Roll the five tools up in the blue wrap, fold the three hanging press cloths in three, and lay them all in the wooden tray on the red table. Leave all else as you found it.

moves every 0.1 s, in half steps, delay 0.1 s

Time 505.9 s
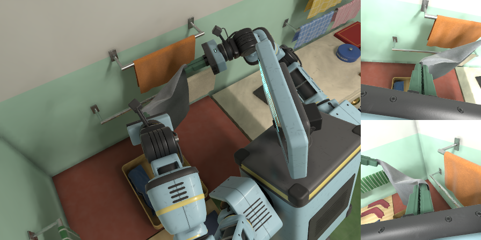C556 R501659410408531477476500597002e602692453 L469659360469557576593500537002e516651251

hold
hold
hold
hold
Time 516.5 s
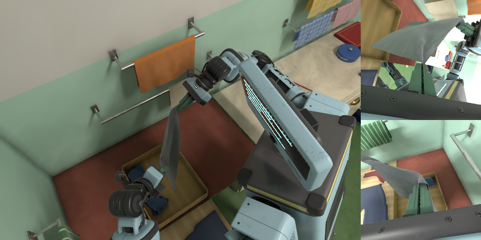C556 R493702397429558459450500586002e581708464 L484702336539561569549423540002e484718243

hold
hold
hold
hold
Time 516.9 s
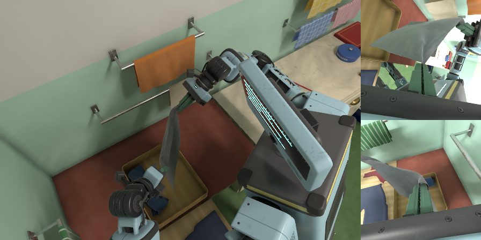C556 R493702397429558459450500586002e581708464 L484702336539561569549423540002e484718243

hold
R484502497 L502502496
R465504495 L503502492
R449506490 L505506488498498500500
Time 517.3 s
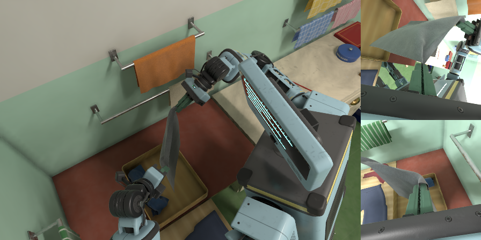C556 R489702397430558458449501586002e579708462 L485702336539561569550423540002e485718242

R441508487 L507510487496498498500
R438512485 L507512489496498498500
R442514485 L505514492496500498500
R446516485 L503516494494498499500
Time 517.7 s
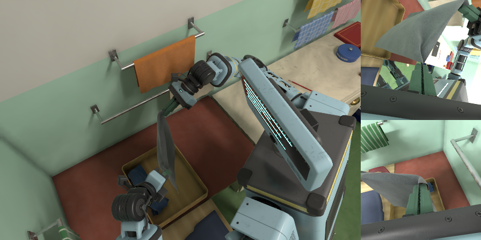C556 R476705394430558458449501586002e570709455 L486705333539563567548424543002e487717239

R450518484 L504518496494498499500
R456520484 L502520496494498499500
R463522485 L502522496494498497500
R465524485 L502524498492498497500
